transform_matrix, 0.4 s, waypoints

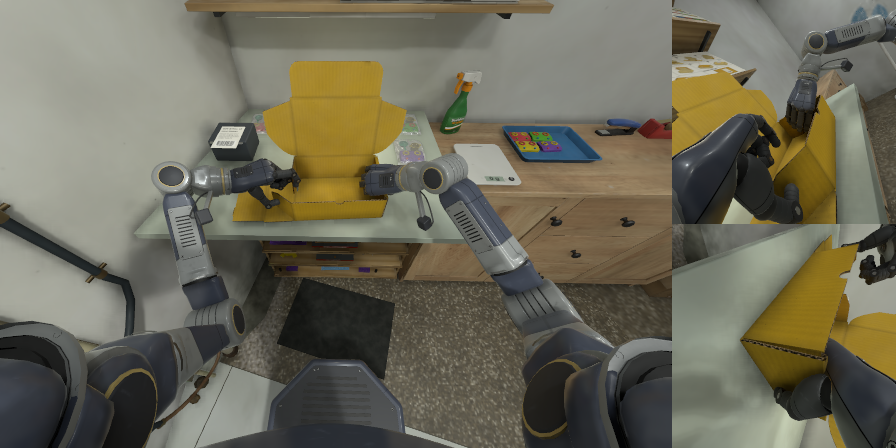R 601 -108 25, 70 -10 -71, 1 99 -13, 5, tips 15 43 122, 21 63 124, 5 63 124, -12 62 122, -28 64 109. L 519 130 75, 22 -55 -80, -30 75 -59, 34, tips 16 -13 109, 15 -80 111, 6 -43 74, -10 -40 66, -21 -39 60. Base. Camera 106 2 506, 60 1 -80, 2 -100 0
right matrix: -0.712 0.009 0.702 0.601 -0.086 0.991 -0.100 -0.108 -0.696 -0.131 -0.705 0.025; gripper: 0.005; thumb: 0.015 0.043 0.122; index: 0.021 0.063 0.124; middle: 0.005 0.063 0.124; ring: -0.012 0.062 0.122; little: -0.028 0.064 0.109
left matrix: -0.927 -0.302 0.223 0.519 -0.375 0.745 -0.552 0.130 0.001 -0.595 -0.804 0.075; gripper: 0.034; thumb: 0.016 -0.013 0.109; index: 0.015 -0.080 0.111; middle: 0.006 -0.043 0.074; ring: -0.010 -0.040 0.066; little: -0.021 -0.039 0.060
base: 0.000 0.000 0.000

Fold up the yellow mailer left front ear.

right matrix: -0.694 0.003 0.720 0.602 -0.088 0.992 -0.089 -0.107 -0.714 -0.125 -0.689 0.021; gripper: 0.000; thumb: 0.019 0.069 0.108; index: 0.020 0.049 0.119; middle: 0.005 0.058 0.121; ring: -0.012 0.059 0.120; little: -0.028 0.063 0.109
left matrix: -0.955 -0.242 0.172 0.538 -0.297 0.769 -0.567 0.073 0.005 -0.592 -0.806 0.074; thumb: 0.015 -0.014 0.109; index: 0.015 -0.081 0.111; little: -0.021 -0.039 0.059
